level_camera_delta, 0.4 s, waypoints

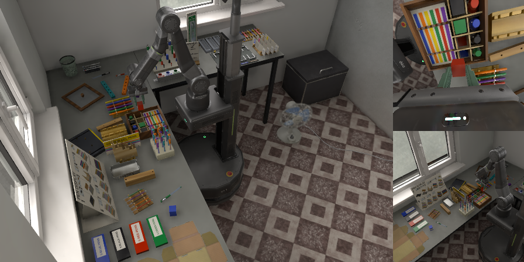R -362 1379 1559, 0 100 0, -96 0 -27, 33. Base. Camera 1514, -1 72 69, 100 2 0

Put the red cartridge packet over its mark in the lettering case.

R497515442499489500497 B500500500
